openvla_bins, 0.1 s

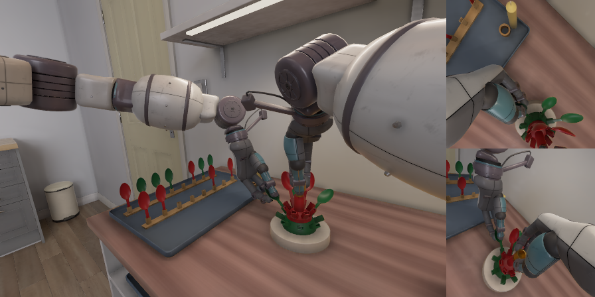R 169 75 480, 7 97 23, 37 -24 90, 17, tips 21 38 153, 34 75 154, 9 75 153. L 128 121 579, 50 65 -58, 15 -72 -68, 0, tips 21 -48 152, 34 -64 154, 9 -65 154. Base. Camera 323, -7 -97 -23

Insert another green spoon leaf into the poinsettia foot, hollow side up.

128 128 128 128 128 128 5 128 128 128 128 128 128 128 128 128 128 128 128 128 128 128 0 128 129 129 128 128 128 128 127 128 128 128 128
